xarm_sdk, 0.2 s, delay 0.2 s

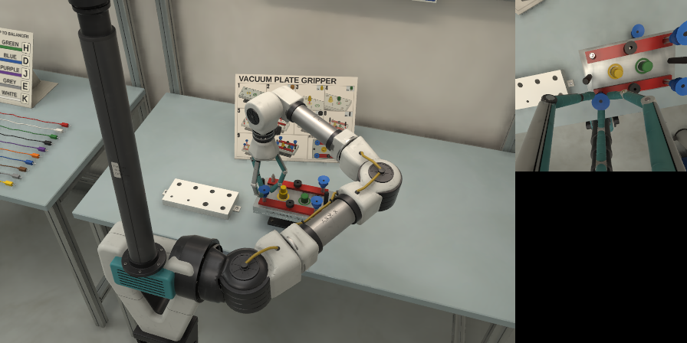R 502 -97 146, 0 0 -100, -66 -75 0, 27, tips 0 -20 198, 16 10 199, -18 11 199. Base. Camera -538 -441 1246, 69 24 -68, 31 -95 -2
arm.set_servo_cartesian([502.3, -97.3, 145.6, 179.7, -0.1, -41.2])
arm.set_gripper_position(131)
arm.move_thumb(0.0, -19.6, 198.2)
arm.move_index(15.8, 9.6, 198.7)
arm.move_middle(-18.3, 11.0, 199.0)
base.move(0.0, 0.0, 0.0)

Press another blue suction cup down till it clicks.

arm.set_servo_cartesian([502.1, -96.9, 148.6, 179.8, -0.2, -41.1])
arm.set_gripper_position(66)
arm.move_thumb(0.0, -18.3, 197.8)
arm.move_index(13.3, 8.1, 197.8)
arm.move_middle(-15.8, 9.0, 198.0)
base.move(0.1, 0.1, 0.0)
